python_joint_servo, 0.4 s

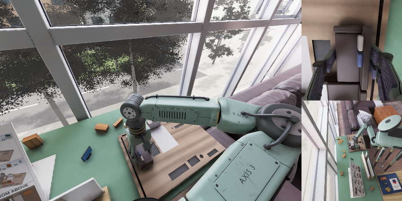R joints 67 108 -80 139 115 -89 46, 502 14 45, -12 -6 -99, -43 90 0, 60. Torso joints 568. Base. Head -4 37. Camera 243 -6 532, 80 -6 -60, -7 -100 0
arm.servo_j([1.173, 1.879, -1.401, 2.424, 1.998, -1.547, 0.806])
arm.gripper.move(0.060)
torso.move(0.568)
base.move(0.000, 0.000, 0.000)
head.move(-0.070, 0.648)

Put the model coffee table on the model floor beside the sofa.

arm.servo_j([1.184, 1.898, -1.325, 2.400, 2.066, -1.590, 0.794])
